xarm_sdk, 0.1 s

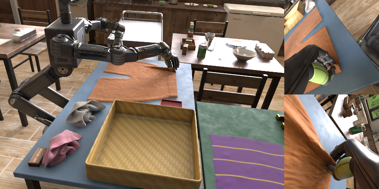R 701 -3 15, 35 -6 -93, 28 96 5, 7, tips 16 40 121, 20 62 124, 4 63 124, -12 61 122, -28 62 109. L 296 176 14, 0 -1 -100, 9 100 -1, 0, tips 17 -48 118, 21 -61 123, 4 -62 123, -12 -62 122, -28 -64 110. Base. Camera 473 -1408 667, 2 85 -52, 100 1 5
right.set_servo_cartesian([701.1, -2.7, 15.2, 177.2, 20.7, 162.8])
right.set_gripper_position(66)
right.move_thumb(16.0, 40.0, 121.1)
right.move_index(20.3, 62.0, 124.3)
right.move_middle(4.2, 63.0, 124.2)
right.move_ring(-12.2, 60.5, 121.7)
right.move_little(-27.9, 62.4, 109.1)
left.set_servo_cartesian([296.1, 176.1, 14.0, -179.3, -0.1, 175.0])
left.set_gripper_position(0)
left.move_thumb(17.4, -47.7, 117.5)
left.move_index(20.7, -60.8, 123.4)
left.move_middle(4.2, -61.8, 123.0)
left.move_ring(-12.1, -62.5, 121.6)
left.move_little(-27.6, -64.3, 109.6)
base.move(0.0, 0.0, 0.0)

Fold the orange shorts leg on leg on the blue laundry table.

right.set_servo_cartesian([699.9, -8.1, 10.2, 177.8, 20.5, 162.9])
right.set_gripper_position(51)
right.move_thumb(16.0, 41.2, 120.6)
right.move_index(20.3, 56.8, 123.3)
right.move_middle(4.2, 61.2, 123.6)
right.move_ring(-12.2, 58.7, 121.7)
right.move_little(-27.9, 60.6, 109.1)
left.set_servo_cartesian([295.8, 173.8, 11.0, -179.5, -0.2, 175.0])
left.move_thumb(16.9, -51.2, 117.0)
left.move_index(20.8, -52.3, 121.4)
left.move_middle(4.2, -57.9, 122.5)
left.move_ring(-12.1, -59.4, 121.6)
left.move_little(-27.5, -61.3, 109.6)
base.move(-0.1, 0.0, 0.0)
